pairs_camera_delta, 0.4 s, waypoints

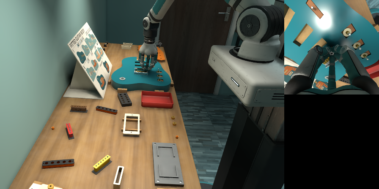R 27 -152 1367, -8 87 49, -11 48 -87, 11, tips 0 -13 147, 12 -5 147, 8 11 147, -7 12 147, -13 -4 146. Base. Camera 600, 7 -87 -49

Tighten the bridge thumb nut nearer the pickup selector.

position x=+0 y=+2 z=+1 rotation rx=-3.8 ry=+43.0 rz=+24.1 grip=-11 thumb thumb_x=+0 thumb_y=+5 thumb_z=-3 index index_x=-5 index_y=+4 index_z=-3 middle middle_x=-5 middle_y=-6 middle_z=-3 ring ring_x=+2 ring_y=-8 ring_z=-3 little little_x=+6 little_y=+1 little_z=-3 | base forward=+0 left=+0 turn_left=+0.0
